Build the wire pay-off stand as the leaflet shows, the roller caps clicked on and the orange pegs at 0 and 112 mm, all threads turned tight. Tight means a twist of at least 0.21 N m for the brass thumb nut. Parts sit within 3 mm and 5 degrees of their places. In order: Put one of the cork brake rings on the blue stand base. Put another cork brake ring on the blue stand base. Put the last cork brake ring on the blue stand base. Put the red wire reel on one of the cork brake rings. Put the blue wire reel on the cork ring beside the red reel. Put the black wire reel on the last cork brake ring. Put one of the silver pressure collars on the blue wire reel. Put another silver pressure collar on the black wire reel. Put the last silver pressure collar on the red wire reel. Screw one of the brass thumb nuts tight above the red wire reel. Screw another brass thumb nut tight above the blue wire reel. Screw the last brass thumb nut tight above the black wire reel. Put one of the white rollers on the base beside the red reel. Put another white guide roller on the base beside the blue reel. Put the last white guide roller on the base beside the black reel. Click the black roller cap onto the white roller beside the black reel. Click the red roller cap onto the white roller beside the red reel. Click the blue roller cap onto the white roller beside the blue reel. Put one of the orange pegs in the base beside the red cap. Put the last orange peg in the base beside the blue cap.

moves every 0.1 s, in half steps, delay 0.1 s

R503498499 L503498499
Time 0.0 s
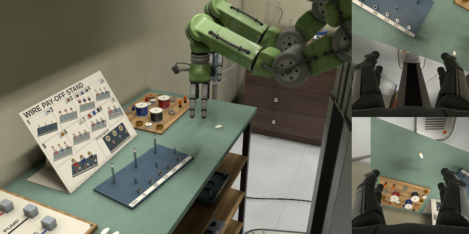C526 R542629614500600500485500401126t518426647i518574647m482574647r482426647e607590580 L522629534500600500515500599126t518574647i518426647m482426647r482574647e582582489

hold
Re497512501 L503500499e500498500
hold
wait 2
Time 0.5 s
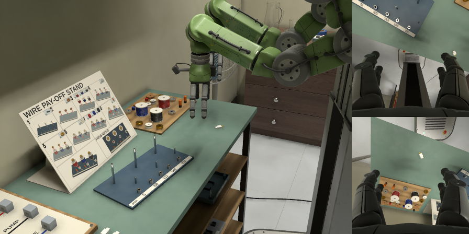C526 R542629614500600500485500401126t518426647i518574647m482574647r482426647e607591580 L522629534500600500515500599126t518574647i518426647m482426647r482574647e582581489

hold
B500500502
B498499509
B496498522
B494497535
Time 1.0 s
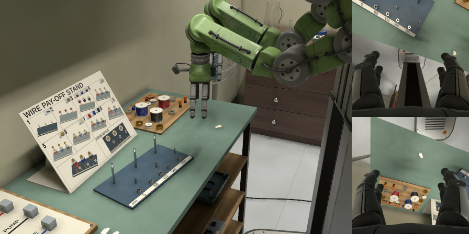C526 R541629613500600500487500401126t518426647i518574647m482574647r482426647e606591580 L522629533500600500513500599126t518574647i518426647m482426647r482574647e585581488

B492497546
B490496556
B489495565
B488494571
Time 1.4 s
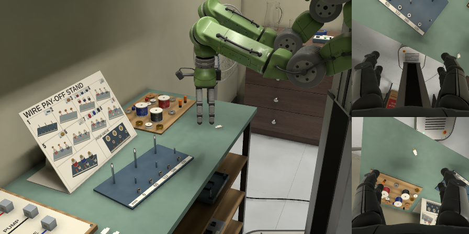C526 R535629604500600500499500400126t518426647i518574647m482574647r482426647e603591579 L526629522500600500501500600126t518574647i518426647m482426647r482574647e592581486

B487494575
B487494576
R502500501 B487494576
B488494573
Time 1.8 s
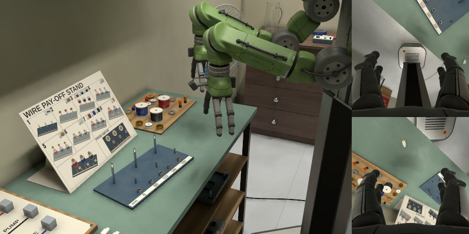C526 R525629583500600500524500403126t518426647i518574647m482574647r482426647e597591575 L537629501500600500476500597126t518574647i518426647m482426647r482574647e612581483

B489494567
B490495560
B491496551
B493497540
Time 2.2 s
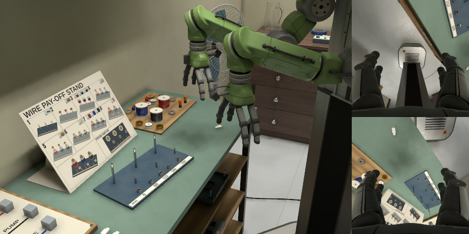C526 R521629567500600500541500409126t518426647i518574647m482574647r482426647e594591573 L547629489500600500459500591126t518574647i518426647m482426647r482574647e622581483

B495498528
B497499515
B498498509
B497494516
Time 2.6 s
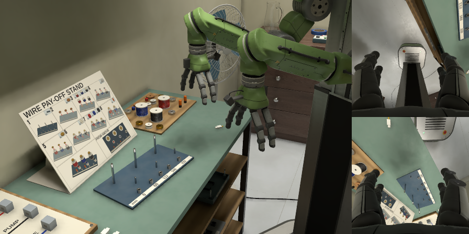C526 R521629559500600500549500413126t518426647i518574647m482574647r482426647e592591571 L554629483500600500451500587126t518574647i518426647m482426647r482574647e629581485

B494488533
B491482549
B489478560
B488476565
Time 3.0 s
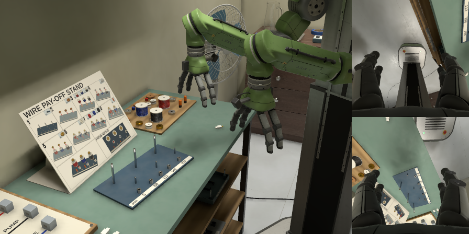C526 R519629553500600500557500418126t518426647i518574647m482574647r482426647e589591573 L558629480500600500443500582126t518574647i518426647m482426647r482574647e634581490

B489477563
B490480556
B492485543
B495490527
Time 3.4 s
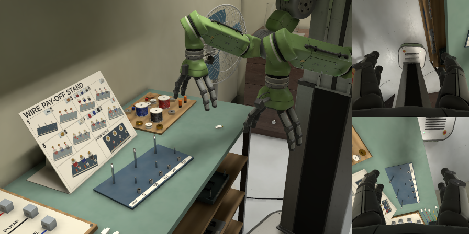C526 R517629543500600500572500431126t518426647i518574647m482574647r482426647e582591575 L570629480500600500428500569126t518574647i518426647m482426647r482574647e643581503

hold
hold
hold
hold
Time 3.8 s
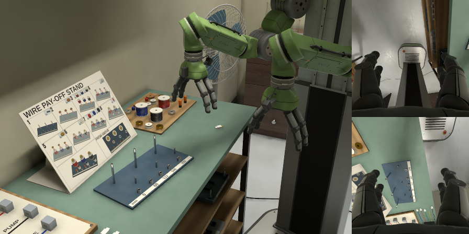C526 R517629540500600500574500433126t518426647i518574647m482574647r482426647e581591575 L572629479500600500426500567126t518574647i518426647m482426647r482574647e643581505

hold
hold
R491494520500506500500t500504500i500496500m500496500r500504500
R481488538500514500500t500509500i500491500m500491500r500509500e498484499 Le500502500
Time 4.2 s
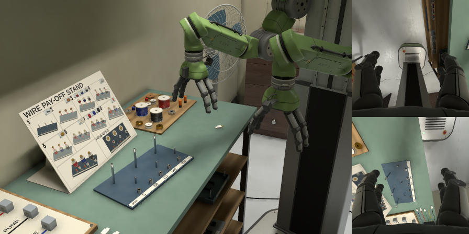C526 R517629540500600500574500433126t518426647i518574647m482574647r482426647e581591575 L572629479500600500426500567126t518574647i518426647m482426647r482574647e643581504

R468480557500524500500t500512500i500489500m500489500r500511500
R458472574499530502500t500510500i500489500m500489500r500511500
R452470585499534502500t500507500i500496500m500496500r500504500
R451470589502534501500i500496500m500496500r500504500
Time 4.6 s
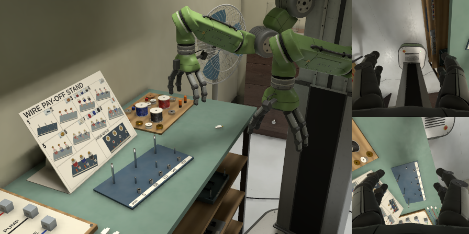C526 R509624554500600499560499420105t518440647i518561647m482561647r482439647e578586574 L572629479500600500426500567126t518574647i518426647m482426647r482574647e643581504

R451470589502534501500t500502501i500488501m500488501r500512501
R451468589502534501500t500496500i500499500m500499500r500501500
R451468589502536501500t500500499i500500499m500500499r500500499
R449468588502536501500t500501499i500504499m500504499r500496499
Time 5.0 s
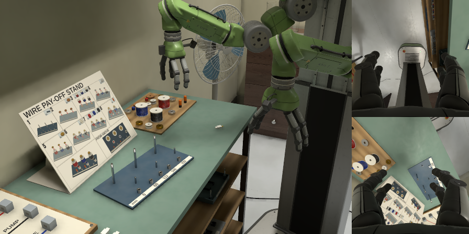C526 R499619571501600499540499409097t518441648i518554648m482554648r482446648e571582574 L572629479500600500426500567126t518574647i518426647m482426647r482574647e643581505

R449468588501534503500
R451468589503534503500
R451468589504534501500i500501500m500501500r500499500
R451466589502536501500
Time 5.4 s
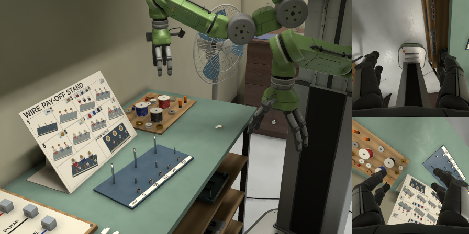C526 R486612592501600499512499401099t518442647i518557647m482557647r482443647e556574580 L572629479500600500426500567126t518574647i518426647m482426647r482574647e643581505

R451466589501536503500
R452468585501534503500
R455470578504530501500
R462472568504528501500
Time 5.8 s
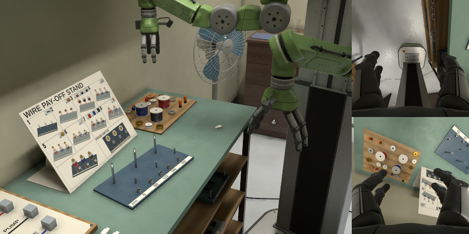C526 R477607609501600499489499401100t518442647i518558647m482558647r482442647e546569586 L572629479500600500426500567126t518574647i518426647m482426647r482574647e643581505

R473480548501520503500
R483486530501512503500
R494490513
R501494503501502503500
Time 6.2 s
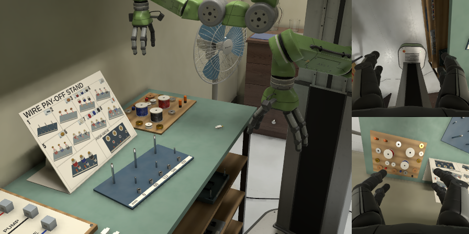C526 R470603620501600499474499403100t518442647i518558647m482558647r482442647e538563593 L572629479500600500426500567126t518574647i518426647m482426647r482574647e643581505

hold
hold
hold
hold
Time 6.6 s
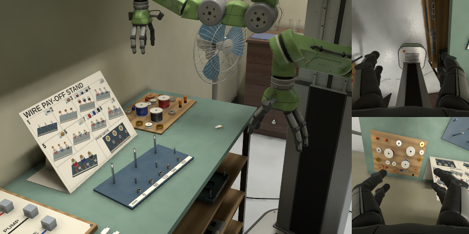C526 R470602620500600500473500404100t518442647i518558647m482558647r482442647e537564593 L572629479500600500426500567126t518574647i518426647m482426647r482574647e643581505

hold
hold
R504496499
hold
R504498499
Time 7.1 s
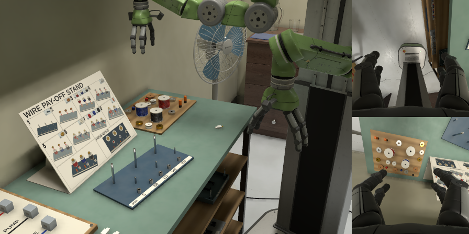C526 R470602621500600500473500404100t518442647i518558647m482558647r482442647e538564593 L572629479500600500426500567126t518574647i518426647m482426647r482574647e643581505

hold
R504500501 L502502501
R504506501e500510500 L502508501e500508500
R504516501e498520499 L504518501e500518500
R503526499e498528499 L504528499e500530500
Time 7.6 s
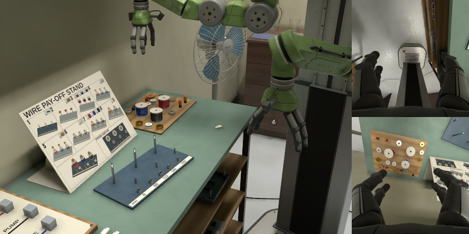C526 R470604621500600500473500404100t518442647i518558647m482558647r482442647e538566593 L572631479500600500426500567126t518574647i518426647m482426647r482574647e643583505

R503534499e498536499 L503536499e498538499
R502544501e500544500 L503544499e500542500
R502552501e500550500 L502550501e500546500
R504548501e500548500 L504548501e500548500
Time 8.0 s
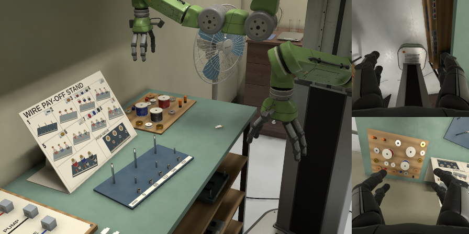C526 R470613621500600500473500404100t518442647i518558647m482558647r482442647e538575593 L572640479500600500426500567126t518574647i518426647m482426647r482574647e643592505

R504544499e500548500 L504546501e500548500
R504544499e500546500 L502546501e500546500
R503544499e498544499 L503544499e498544499
R503542499e498544499 L503542499e500544500
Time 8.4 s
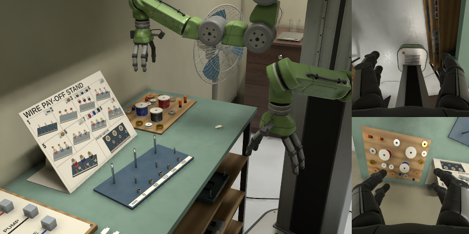C526 R470623621500600500473500404100t518442647i518558647m482558647r482442647e538585592 L572650479500600500426500567126t518574647i518426647m482426647r482574647e643603505

R502542501e498544499 L502542501e500544500
R502542501e500544500 L502544501e500544500
R504538501e500542500 L502540501e500542500
R504538499e500542500 L504540501e500542500
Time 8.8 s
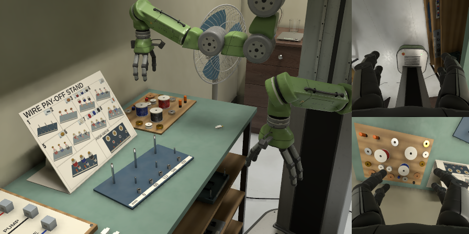C526 R470633621500600500473500404100t518442647i518558647m482558647r482442647e538595593 L572660479500600500426500567126t518574647i518426647m482426647r482574647e643612505

R503538499e498542499 L504538499e500540500
R503540499e498542499 L503540499e500540500
R502540501e500542500 L502540501e498542499
R504540501e500542500 L502540501e498542499
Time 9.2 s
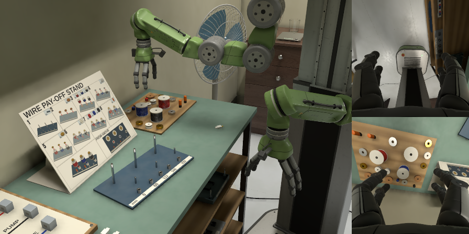C526 R470642620500600500473500404100t518442647i518558647m482558647r482442647e538604592 L572669479500600500426500567126t518574647i518426647m482426647r482574647e643621505

R504538501e500540500 L502540501e500542500
R502538501e500542500 L503540499e500542500
R503540499e498542499 L503540499e500542500
R503540499e500542500 L502540501e500540500
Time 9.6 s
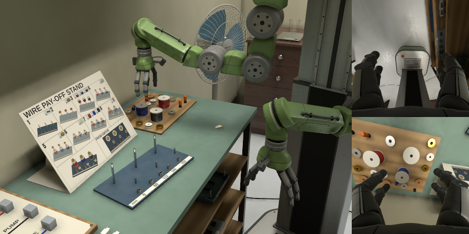C526 R470650621500600500473500404100t518442647i518558647m482558647r482442647e538610593 L572676479500600500426500567126t518574647i518426647m482426647r482574647e643628505

R502538501e500540500 L502540501e500540500
R502536501e498540499 L502538501e500540500
R504532501e500536500 L502534501e500538500
R504524499e500530500 L502526501e498532499
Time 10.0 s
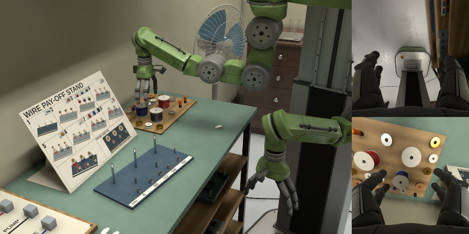C526 R470659621500600500473500404100t518442647i518558647m482558647r482442647e538621593 L572686479500600500426500567126t518574647i518426647m482426647r482574647e643639505

R503514499e497520501 L503516499e498522499
R502506501e497510501 Le499510497
hold
L504500501
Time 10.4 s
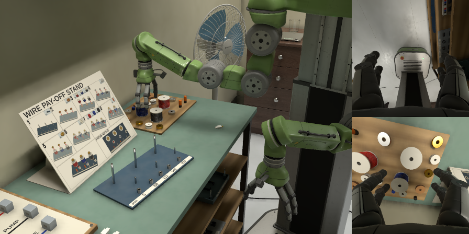C526 R470662620500600500473500404100t518442647i518558647m482558647r482442647e538624593 L572689479500600500426500567126t518574647i518426647m482426647r482574647e643642504

hold
hold
R501494515500506500500
R497488533500512500500
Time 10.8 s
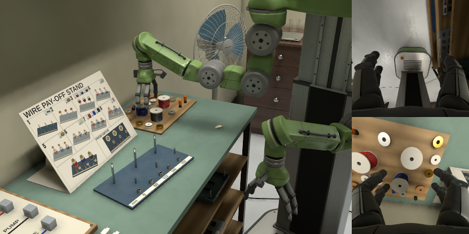C526 R470662621500600500473500404100t518442647i518558647m482558647r482442647e537623593 L572689479500600500426500567126t518574647i518426647m482426647r482574647e643642505

R494482555500518500500
R490478573502524501500
R488476585502528501500
R488474585502528501500
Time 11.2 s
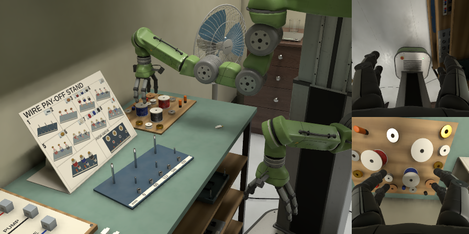C526 R468659632500600500461500408100t518442647i518558647m482558647r482442647e533619599 L572689479500600500426500567126t518574647i518426647m482426647r482574647e643642505

R492476575502526501500
R493478563501522503500
R496484543501516503500
R499488527502510501500
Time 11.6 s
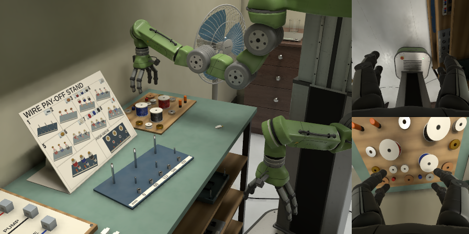C526 R465654649501600500443500418100t518442647i518558647m482558647r482442647e527611609 L572689479500600500426500567126t518574647i518426647m482426647r482574647e643642505

R500494513
Re504484499
hold
Re505492497
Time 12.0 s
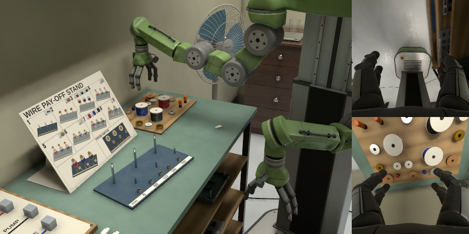C526 R465653652501600500441501420100t518442647i518558647m482558647r482442647e527610610 L572689479500600500426500567126t518574647i518426647m482426647r482574647e643642505

hold
hold
R494514504499494502500t500503500i500498500m500498500r500502500
R485532508499484502500t500509500i500492500m500492500r500508500
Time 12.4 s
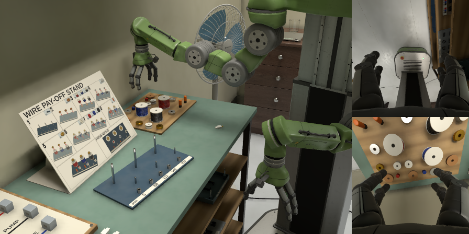C526 R464654652500600500441501419100t518442647i518558647m482558647r482442647e527610610 L572689479500600500426500567126t518574647i518426647m482426647r482574647e643642505

R473550512500476500500t500512500i500488500m500488500r500512500
R465562516499470502500i500488500m500488500r500512500
R465564516499468502500t500506500i500488500m500488500r500512500
R472558514501472503500t500503500i500488500m500488500r500512500
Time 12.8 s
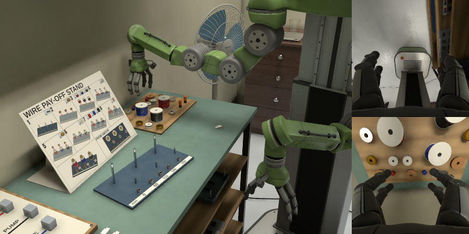C526 R458666655501600499457499410076t518454647i518546647m482546647r482454647e521614614 L572689479500600500426500567126t518574647i518426647m482426647r482574647e643642505

R485544508501482503500t500504500i500488500m500488500r500512500
R495528503501492503500t500506500i500488500m500488500r500512500
R502512501t500509500i500494500m500494500r500506500
Rt500512500i500495500m500495500r500505500
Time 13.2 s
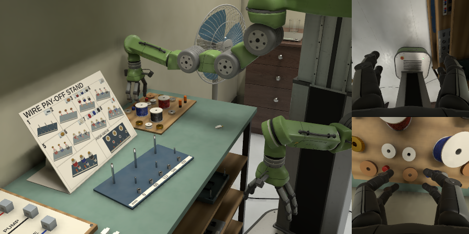C526 R454674656501600499468499405059t518458647i518534647m482534647r482466647e519615615 L572689479500600500426500567126t518574647i518426647m482426647r482574647e643642505

Rt500512500i500496500m500496500r500504500
Rt500507499i500486497m500486497r500514497
Rt500501500i500498500m500498500r500502500
Rt500505499i500494499m500494499r500506499
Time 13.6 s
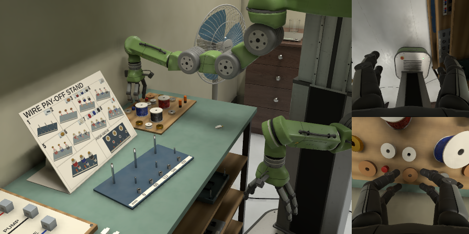C526 R455675656500600499468499405039t518472646i518526646m482526646r482474646e519616614 L572689479500600500426500567126t518574647i518426647m482426647r482574647e643642505

R503498499t500501500i500505501m500505501r500495501
hold
R503500499t500499501
R502514501
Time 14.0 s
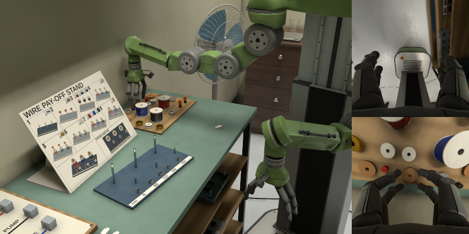C526 R455675656500600499468499405036t518474646i518525646m482525646r482475646e519616614 L572689479500600500426500567126t518574647i518426647m482426647r482574647e643642505

R502526501502500501500
R503526499
R503520499
R502510501
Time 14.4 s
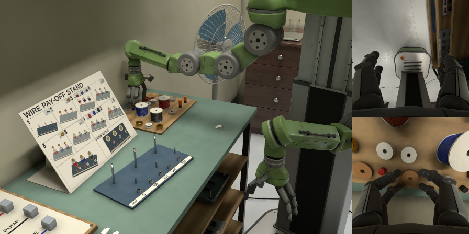C526 R454680656500600500468500405038t518473647i518527646m482527646r482473646e520619614 L572689479500600500426500567126t518574647i518426647m482426647r482574647e643642505

hold
hold
R503500499
R503504499
hold
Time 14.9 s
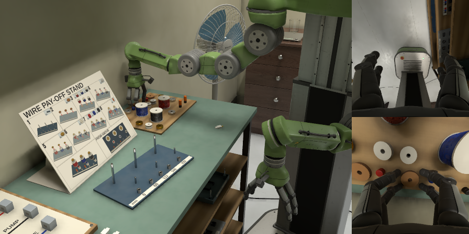C526 R454681656500600500468500405038t518473647i518527646m482527646r482473646e519619614 L572689479500600500426500567126t518574647i518426647m482426647r482574647e643642505

hold
hold
Rt500505499i500496500m500496500r500505500
hold
Rt500505500m500496500
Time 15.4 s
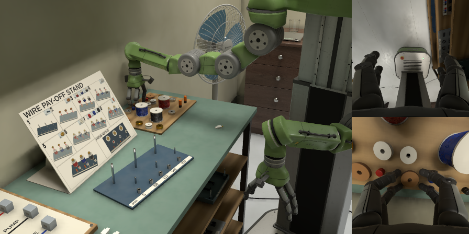C526 R454681656500600500468500405035t518475646i518526646m482526646r482475646e519619614 L572689479500600500426500567126t518574647i518426647m482426647r482574647e643642505

Rt500504500i500496500m500496500r500504500
Rt500504500i500496500m500496500r500504500
Rt500505500i500496500m500496500r500504500
Rt500504500i500496500m500496500r500504500
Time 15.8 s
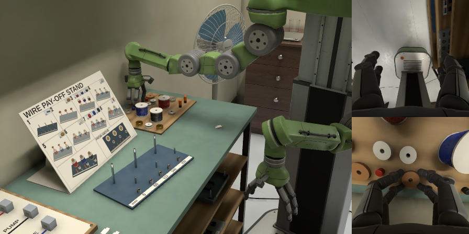C526 R454681656500600500468500405026t518481646i518522646m482522646r482479646e519619614 L572689479500600500426500567126t518574647i518426647m482426647r482574647e643642505

Rt500499500i500496500m500501500r500505500
Rt500502499i500497499m500496499r500503499
Rt500503499i500496499m500494499r500504499
R504494499
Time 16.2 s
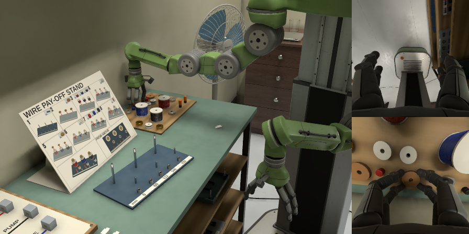C526 R454681656500600500468500405024t518481646i518521646m482522646r482480647e519619614 L572689479500600500426500567126t518574647i518426647m482426647r482574647e643642505

R504478499m500495499r500504499
R502448501
R503420499
R505408491500502500500
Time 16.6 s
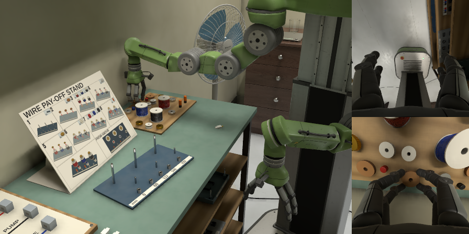C526 R454674656500600500468500405023t519482646i518521646m482521647r482480647e520617614 L572689479500600500426500567126t518574647i518426647m482426647r482574647e643642505

R504412480500504500500
R502434456498504499500
R501464429498504499500
R500490407499504497500
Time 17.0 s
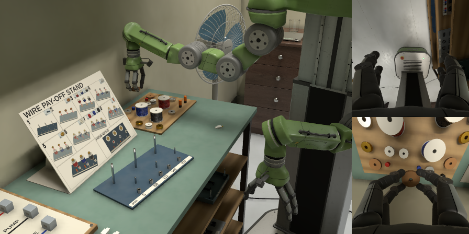C526 R454658649499600501465500406023t519482646i518520646m482521647r482480647e520610611 L572689479500600500426500567126t518574647i518426647m482426647r482574647e643642505

R498504398499504497500
R500510401498504499500
R501512410498504499500
R501508429
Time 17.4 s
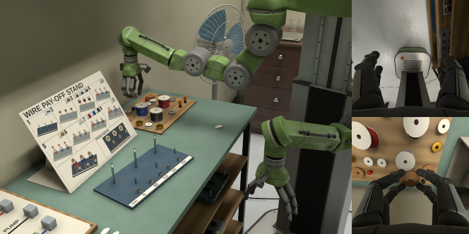C526 R454659629499600501462500407023t519482646i518521646m482521647r482480647e523613600 L572689479500600500426500567126t518574647i518426647m482426647r482574647e643642505

R501506452498502499500
R503504473
hold
hold
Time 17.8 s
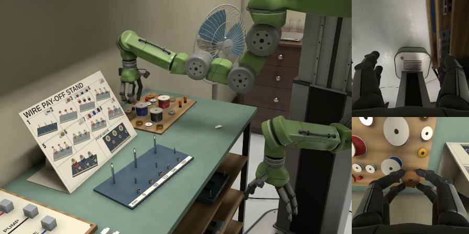C526 R454660620499600501461500408023t519482646i518521646m482521647r482480647e525615594 L572689479500600500426500567126t518574647i518426647m482426647r482574647e643642505

R503498499
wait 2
R502496501
R502488501 L502490501
R504474501e497478501 L502474501e498474499
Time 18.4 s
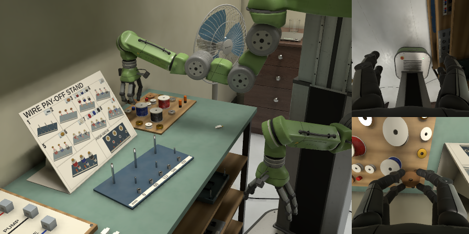C526 R453660619499600500461500408023t519482646i518521646m482521647r482480647e525614594 L572689479500600500426500567126t518574647i518426647m482426647r482574647e643642505

R504458501e497462501 L502458501e498456499
R504446499e497450501 L503448499e498450499
R504442499e497448501 L503444499e498450499
R503446499e496450501 L502448501e498452499
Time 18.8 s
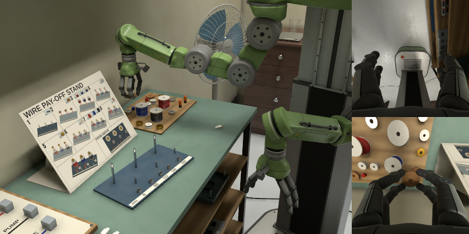C526 R454652620500600500461500408023t519482646i518521646m482521647r482480647e525607594 L572681479500600500426500567126t518574647i518426647m482426647r482574647e643634505

R502454501e496454501 L502454501e498454499
R502460501e497458501 L502460501e498458499
R502468501e498466499 L502470501e500464500
hold
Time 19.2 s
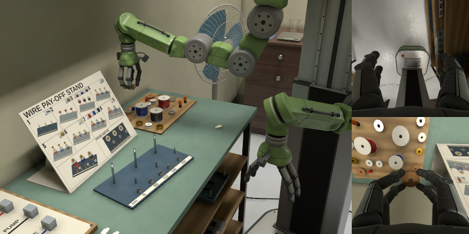C526 R454642620500600500461500408023t519482646i518521646m482521647r482480647e525597594 L572671479500600500426500567126t518574647i518426647m482426647r482574647e643624504

hold
hold
hold
L503498499
